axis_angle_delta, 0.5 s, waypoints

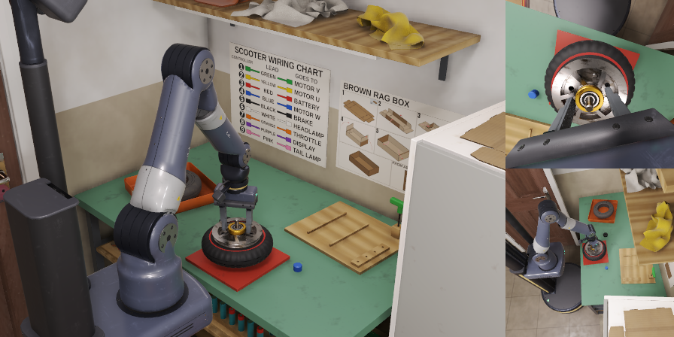R 419 104 113, 0 0 -100, -55 84 0, 58. Base. Camera -595 -1011 1060, 62 64 -45, 72 -70 -1

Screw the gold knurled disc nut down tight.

position: 0.1 0.0 0.0; rotation: 0.00 0.00 1.00 60.1
base: 0.0 0.0 0.0
